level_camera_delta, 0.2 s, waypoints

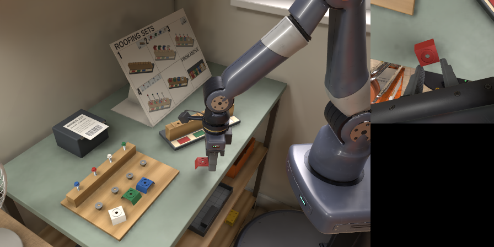R 83 632 643, 0 100 0, 1 0 100, 33. Base. Camera 672, 1 61 79, 100 -1 0

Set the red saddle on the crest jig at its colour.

R496473506500516500495
